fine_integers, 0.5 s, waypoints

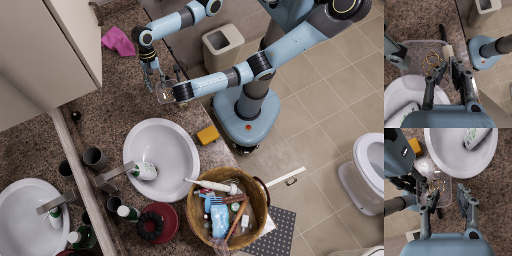R 620 -1 190, 7 44 -89, 96 -27 -5, 40. L 538 31 136, -12 -51 -85, -95 30 -4, 3. Camera 769 615 1234, -17 -34 -93, -88 47 -1
62008,-141,19043,-22250,-16714,-4724,4018,53758,3052,13570,15801,-21696,4927,289

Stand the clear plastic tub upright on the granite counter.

62464,1042,13836,-22384,-16937,-4883,4019,53786,3065,13580,15802,-21693,4934,38
